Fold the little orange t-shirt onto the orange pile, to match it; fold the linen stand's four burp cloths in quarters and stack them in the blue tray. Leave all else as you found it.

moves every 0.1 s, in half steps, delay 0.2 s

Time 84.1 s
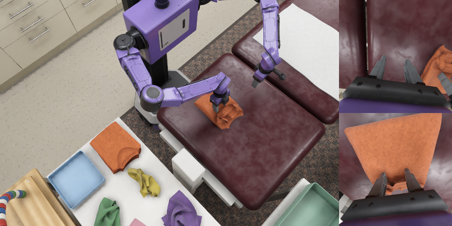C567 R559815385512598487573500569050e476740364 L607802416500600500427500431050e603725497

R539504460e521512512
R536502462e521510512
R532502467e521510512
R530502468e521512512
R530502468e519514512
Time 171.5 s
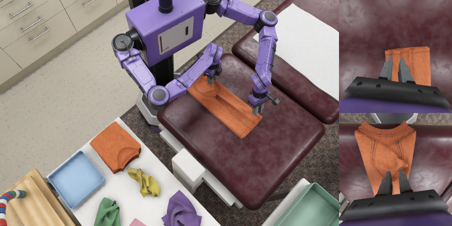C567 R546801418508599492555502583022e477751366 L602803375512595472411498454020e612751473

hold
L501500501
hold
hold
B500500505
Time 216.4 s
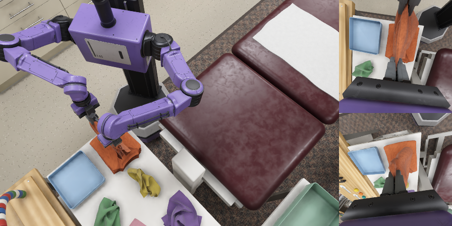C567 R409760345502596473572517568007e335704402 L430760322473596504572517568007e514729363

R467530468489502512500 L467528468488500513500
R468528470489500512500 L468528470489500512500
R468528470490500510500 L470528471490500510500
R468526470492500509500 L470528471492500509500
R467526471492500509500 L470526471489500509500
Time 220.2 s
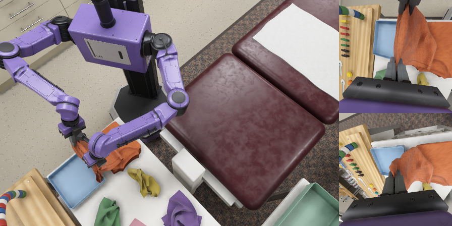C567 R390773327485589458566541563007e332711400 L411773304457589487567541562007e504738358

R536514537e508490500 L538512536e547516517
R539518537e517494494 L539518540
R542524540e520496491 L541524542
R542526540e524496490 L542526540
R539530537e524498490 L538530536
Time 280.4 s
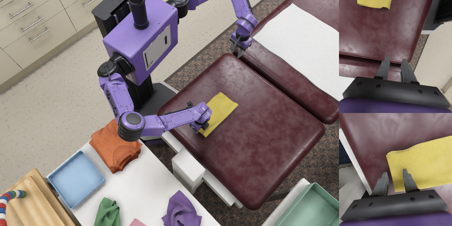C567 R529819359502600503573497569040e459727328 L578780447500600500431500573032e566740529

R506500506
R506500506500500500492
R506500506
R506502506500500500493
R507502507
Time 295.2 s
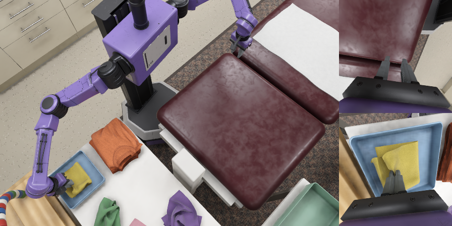C567 R374811288519597518570474566005e366755362 L578780447500600500431500573032e567741529

hold
R491506495497500503500
R487510490493500507510
R484508488492500509500
R487504488493500507515
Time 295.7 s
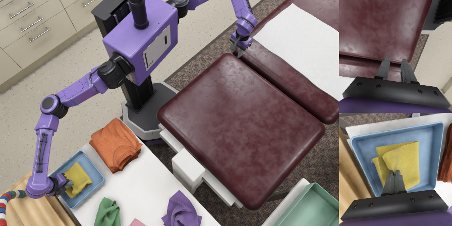C567 R373811287518597517571476566007e366755362 L578780447500600500431500573032e567740529

R488498489494500506500
R490494490494500506500
R490472490492500509500
R493448493489500512510
R508426500488500513500
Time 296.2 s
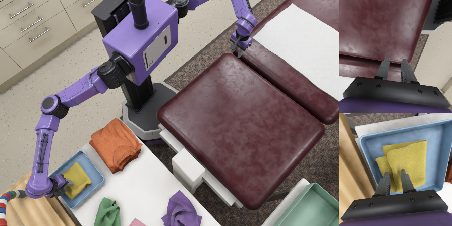C567 R371811285513598512572483568030e366755362 L578780447500600500431500573032e567740529

R524416509489500512510
R537412516490500510500e485472524
R543412519492500509510e488470519
R546412519493500507500e492472511
R543418519493500507500
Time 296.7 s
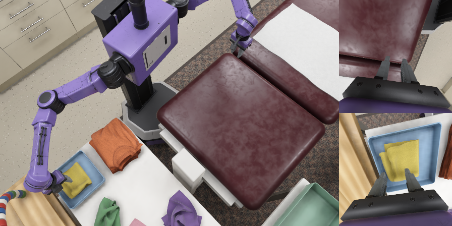C567 R374795286504600503573495568060e363749367 L578780447500600500431500573032e567741529

R529442514
hold
R506492503
hold
hold
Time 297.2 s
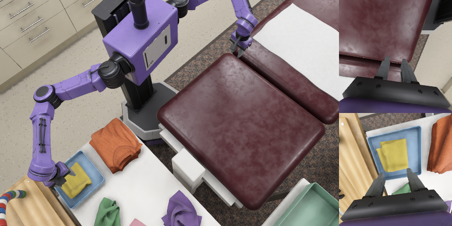C567 R381782289500600499573501568060e362745369 L578780447500600500431500573032e567740529

R500500500
R515502493500498500495
R543506481500494500500
R570512470500492500490
R586514466500490500500
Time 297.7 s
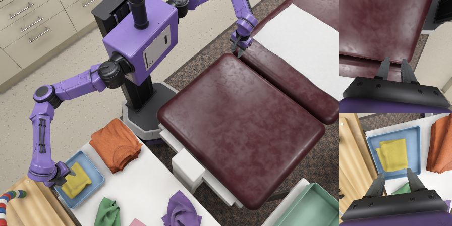C567 R382782288500600500573500569060e362745367 L578780447500600500431500573032e567740529

R588516466500490500485
R588514466500490500500
R584518464500490500497
R578528464500488500500
R574538466500488500497
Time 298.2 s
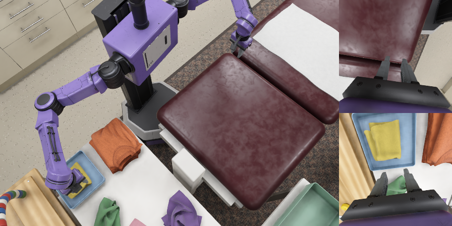C567 R400785281500600500567500574042e368743356 L578780447500600500431500573032e567740529

R570542467500488500500
R570542467499486499497
R570542467499486499500
R557534472499488499500
R535522484
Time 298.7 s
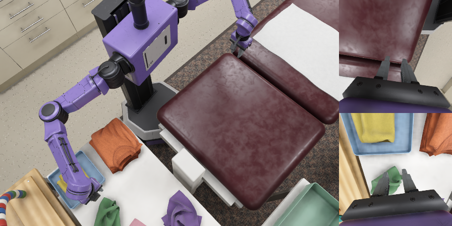C567 R415793273500600501560500580036e376743345 L578780447500600500431500573032e567740529

hold
hold
hold
hold
R499542499500494500500
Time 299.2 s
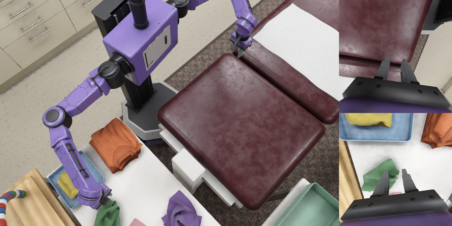C567 R421797270500600500557500582036e378743342 L578780447500600500431500573032e567740529

R496580499500490500500
R496590499499490501500
R496572499
R499552499
R499542501500500500486
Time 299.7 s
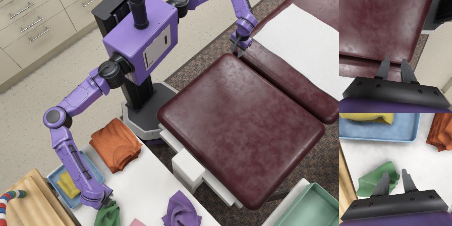C567 R421809270500600500553500585036e379743342 L578780447500600500431500573032e567740529

R499528499
R497516497500500500478
R497504494
R497500494499500499495
R497498494500500500495
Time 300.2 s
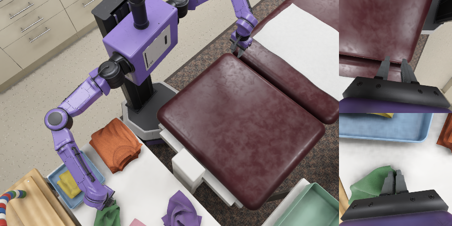C567 R421816270500600500553500585009e380744341 L578780447500600500431500573032e567740529

hold
R497500497
hold
hold
hold
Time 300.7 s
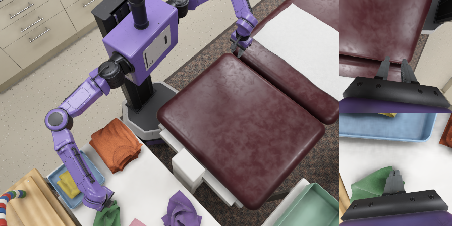C567 R420816269500600500553500585002e380744341 L578780447500600500431500573032e567740529

R504470496
R510438490
R515412487
R517406485499500499500
R518400484494500500500
R519392480489500500500
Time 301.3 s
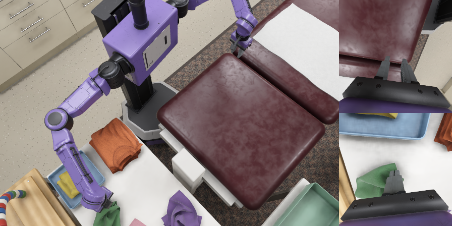C567 R421805267500600500553500585002e381743340 L578780447500600500431500573032e567740529

R519386480483500500500
R521384478480500500500
R519384480480500500500
R522384483480498500500
R525384499479494502500
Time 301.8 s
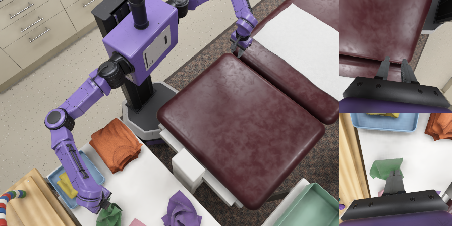C567 R426782263500599490553509585002e382742339 L578780447500600500431500573032e567740529

R527384518479490502500
R529384533479488502500
R531384540479488502500
R532384542479486502500
R532384542477486503500
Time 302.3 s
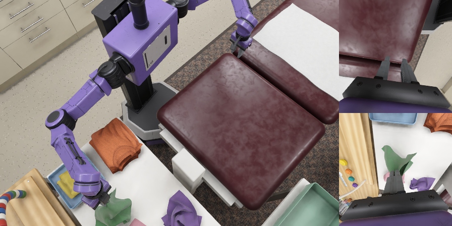C567 R431757265500597474548522585002e383740338 L578780447500600500431500573032e567740529

R533384540477486503500
R531392538480486503500
R523424528487490502500
R512460514
hold
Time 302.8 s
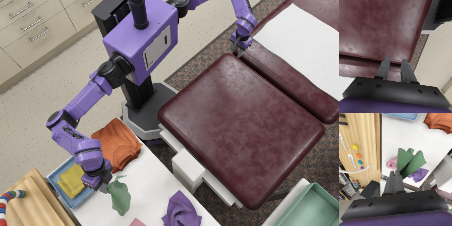C567 R438733274502591459539537585002e387737335 L578780447500600500431500573032e567740529

hold
hold
hold
hold
hold
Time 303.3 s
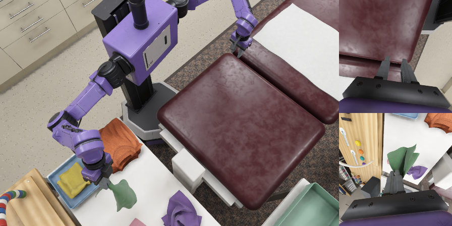C567 R439730274502591458538538585002e388737334 L578780447500600500431500573032e567740529

hold
hold
hold
hold
hold
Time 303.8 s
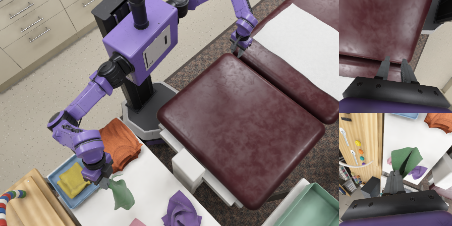C567 R439730274502591458537538585002e388737334 L578780447500600500431500573032e567740529

hold
hold
hold
hold
hold
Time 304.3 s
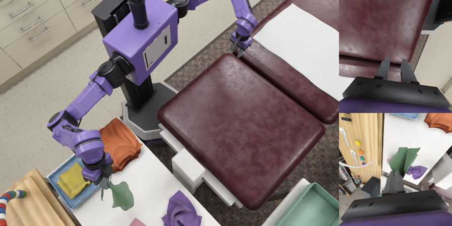C567 R439730274502591458537538585002e388737334 L578780447500600500431500573032e567740529

hold
hold
hold
hold
hold
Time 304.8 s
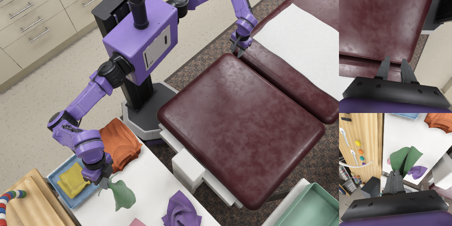C567 R439730274502591458537538585002e388737334 L578780447500600500431500573032e567740529

hold
hold
hold
hold
hold
